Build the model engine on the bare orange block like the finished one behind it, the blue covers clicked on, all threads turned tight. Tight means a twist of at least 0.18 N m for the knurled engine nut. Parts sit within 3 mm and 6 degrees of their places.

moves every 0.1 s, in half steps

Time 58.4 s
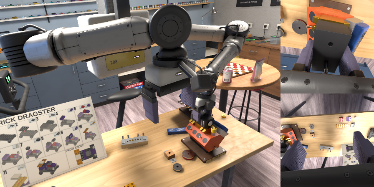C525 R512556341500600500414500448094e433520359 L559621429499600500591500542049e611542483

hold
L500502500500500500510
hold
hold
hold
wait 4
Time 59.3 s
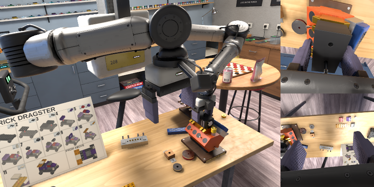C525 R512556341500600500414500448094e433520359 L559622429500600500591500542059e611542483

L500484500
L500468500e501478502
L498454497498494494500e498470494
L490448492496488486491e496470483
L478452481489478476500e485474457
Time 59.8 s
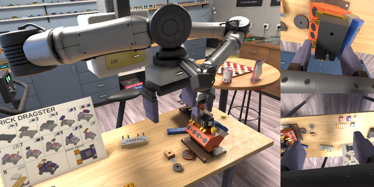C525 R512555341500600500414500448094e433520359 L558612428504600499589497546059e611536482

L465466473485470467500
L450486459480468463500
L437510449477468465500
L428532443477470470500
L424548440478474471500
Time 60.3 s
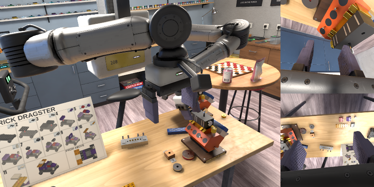C525 R512556341500600500414500448094e433520359 L544611417537592486569483571050e597539455

L427562441477476472500
L429570444475476473500
L438578450473478475500
L445586455473480475500
L455590462472480476500
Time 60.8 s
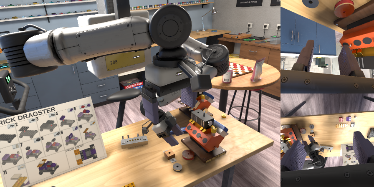C525 R512556341500600500414500448094e433520359 L526631402562575477548487587050e568559433

L464590469470482477500
L478580478475486481500
L490566485481490486500
L503544491490494492500
L508524494495498496500
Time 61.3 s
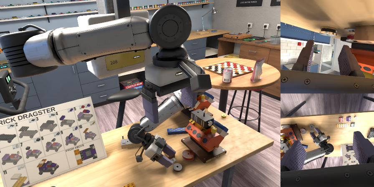C525 R512556341500600500414500448094e433520359 L520649397575560472535499593050e549576431

hold
L502502499
hold
hold
L509508496
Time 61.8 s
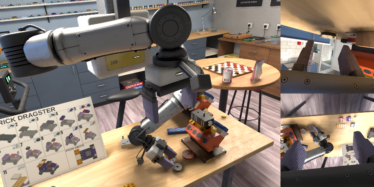C525 R512556341500600500414500448094e433520359 L521651396576559472535500594050e549577432

L520516494
L528520491e507500503
L529520490
L523516492
L514512496
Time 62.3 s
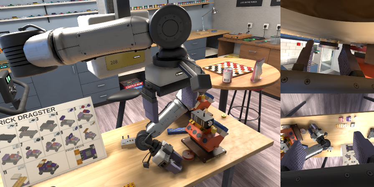C525 R512556341500600500414500448094e433520359 L528656394576558472535500594050e551577433

L506506498
L502502499
hold
L500500500500500500460
L500500500500500500460
L500500500500500500460
hold
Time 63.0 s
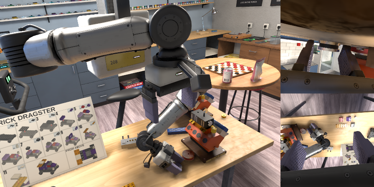C525 R512556341500600500414500448094e433520359 L528656394576559472535500594048e551578433

L500500500500500500460
L500500500500500500461
hold
hold
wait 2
L500486500501500502500
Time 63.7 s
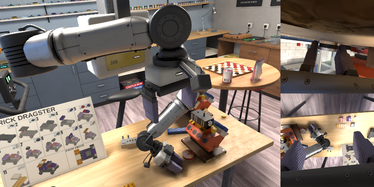C525 R512556341500600500414500448094e433520359 L528656394576559472535500594035e551578433

L501472502505500504500
L506462501521504513500
L510460501534508523500
L514460500540510531500
L520462501542512534500
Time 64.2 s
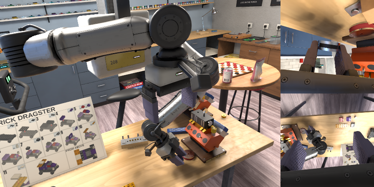C525 R512556341500600500414500448094e433520359 L530646394562577485543483589035e562568433

L528462503542514534500
L537458502541514535500e563450522
L546458500539514536500
L552460499537516538500
L560468500536518539500
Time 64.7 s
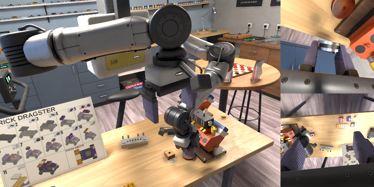C525 R512556341500600500414500448094e433520359 L542635394532594511563470572035e579556440

L565476500534518540500
L568490498532516541500
L568506498530516540500
L569524499528518541500
L569538502526518543500
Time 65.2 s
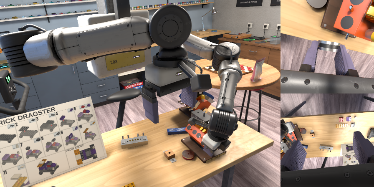C525 R512556341500600500414500448094e433520359 L561636394498593537583481553035e586558447

L564548503525516541500
L557554505521516539500
L545552513516512530500
L531544520511508524500
L516528523506506513500
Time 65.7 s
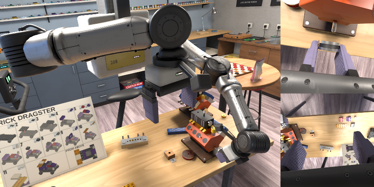C525 R512556341500600500414500448094e433520359 L573648396477582552590499543035e576572444

L500514522503504505500
L498504516
hold
hold
hold
hold
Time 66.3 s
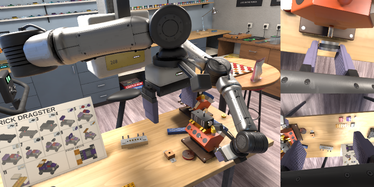C525 R512556341500600500414500448094e433520359 L573650399476581553591500541035e578573446

L499500503
L497500507
L495500511
L495500511
L495500511e513492505
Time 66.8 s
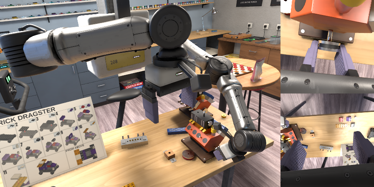C525 R512556341500600500414500448094e433520359 L572650401476581553591500541035e580573448

L495500511
L495500511
L495500511
L495500511
L495500511
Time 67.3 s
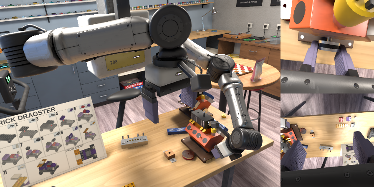C525 R512556341500600500414500448094e433520359 L571650404476581553591500541035e583572451

L495500511
hold
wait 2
L498500501500500500512
hold
L500500500
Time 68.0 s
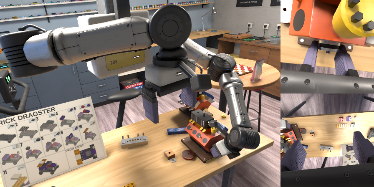C525 R512556341500600500414500448094e433520359 L570650406476581553591500541035e585572452

hold
hold
hold
hold
hold
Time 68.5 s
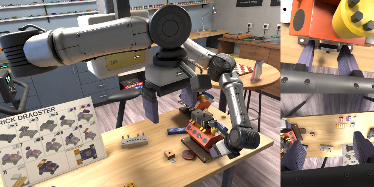C525 R512556341500600500414500448094e433520359 L570650406476581553591500541047e584572452

hold
L504488492
L508474483
L510458476501498497500
L509446474500494493519
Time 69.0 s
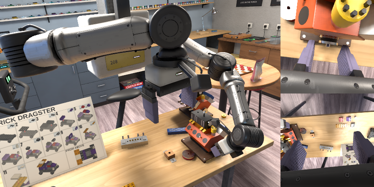C525 R512556341500600500414500448094e433520359 L571645403476581553591499542047e584569450

L502428482498484479500
L492412491498474465500e538432510
L482410502498464453500e539424512
L471416507496456447500e531426510
L458432513493452447500
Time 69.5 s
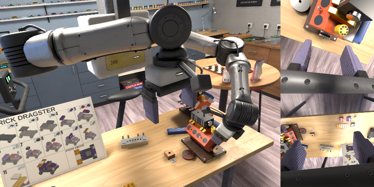C525 R512556341500600500414500448094e433520359 L568623401492588546571472564063e593552453

L447448519490452449500
L438470522487452448500
L434490523483450449500
L434516523479450451500
L438538522479450454500
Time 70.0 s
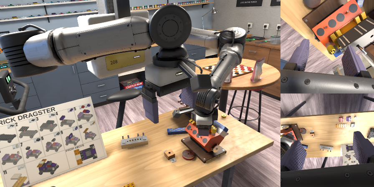C525 R512556341500600500414500448094e433520359 L552617407518592534518463591066e592544450

L447560519475450456500
L457576515472452459500
L469590511472456461500e454550468
L477598508474460465500
L486590504477470472500
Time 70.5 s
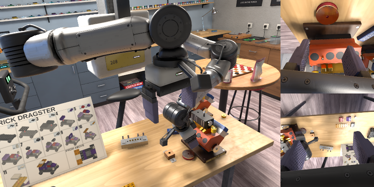C525 R512556341500600500414500448094e433520359 L541638410540588524468489594066e580556441

L493574504483480482500
L502552503492490491500
L504532502
L504514502
L501504502500500500500
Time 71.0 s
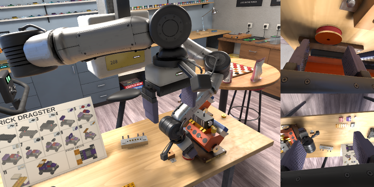C525 R512556341500600500414500448094e433520359 L541651411545587521459499591066e576565441

hold
hold
L502500499
L506508501
L511518505
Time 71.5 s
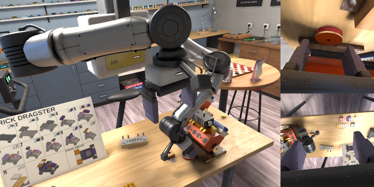C525 R512556341500600500414500448094e433520359 L541652411545587521459500591066e576566441

L514524507
L513526505
L511522505
L507514503
L504506502
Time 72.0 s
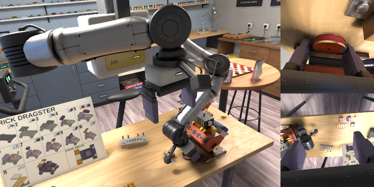C525 R512556341500600500414500448094e433520359 L544657413545587521459499591066e576569443

hold
hold
L500500500499500498460
L500500500499500498460
L500500500500500500460
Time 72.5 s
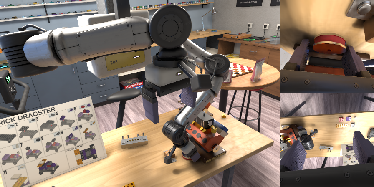C525 R512556341500600500414500448094e433520359 L545658413546586521459500591063e576569443

L500500500500500500460
L500500500500500500460
L500500500500500500490
L500500500500500500490
L500500500500500500490
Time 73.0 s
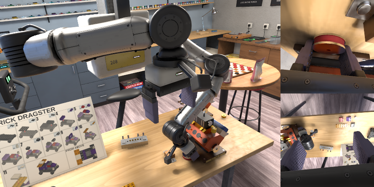C525 R512556341500600500414500448094e433520359 L545658413546586521459500591053e576569443

hold
hold
hold
hold
hold
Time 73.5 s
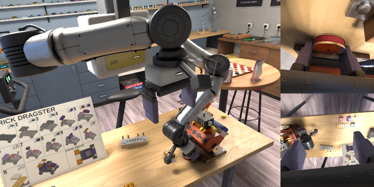C525 R512556341500600500414500448094e433520359 L545658413546586521459500591053e576569443

hold
hold
hold
L500484500e504484495
L500466500
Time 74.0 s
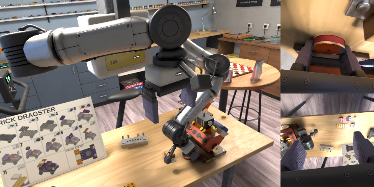C525 R512556341500600500414500448094e433520359 L544657413546586521459500591053e576568442

L501438497
L502412499
L503394501
L503386501e528426503
L505384504e529422507
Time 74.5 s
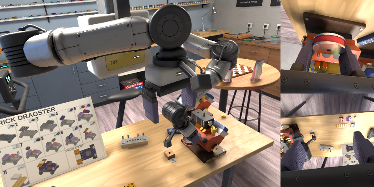C525 R512556341500600500414500448094e433520359 L545633413546586520459500591053e584553443

L508384504e526422509
L514388510
L520396515
L530418523
L538444532
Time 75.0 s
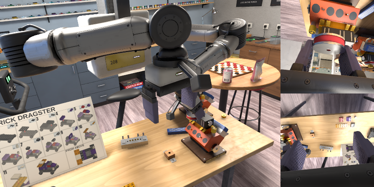C525 R512556341500600500414500448094e433520359 L549606416546587520459501591053e592534449

L552476542
L560500546
L555514542
L541516533
L522518519
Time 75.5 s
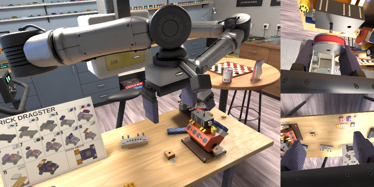C525 R512556341500600500414500448094e433520359 L563603427546586521459500591053e602532463

L509516506e503502505
L503510501
hold
hold
hold
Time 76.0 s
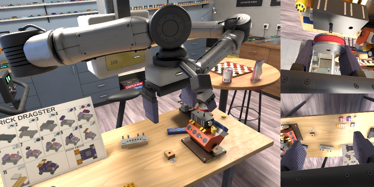C525 R512556341500600500414500448094e433520359 L565605428546586521459500591053e603533464

hold
L499502498
L499504498
L500506500
L500510500
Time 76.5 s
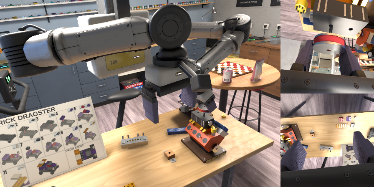C525 R512556341500600500414500448094e433520359 L564606428546586521459500591053e603533464

L500512500
L500512500
L500510500
L500510500
L500510500
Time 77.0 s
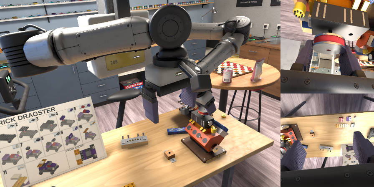C525 R512556341500600500414500448094e433520359 L564609428546586521459500591053e602535463

L500512500
L500512500
L500512500
L500510500
L499510498
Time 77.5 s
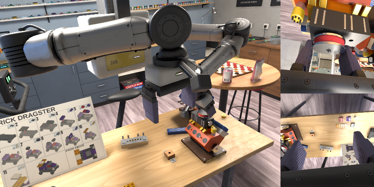C525 R512556341500600500414500448094e433520359 L564613428546586521459500591053e602537463

L499512498
L500510500
hold
hold
L500502500500500500510
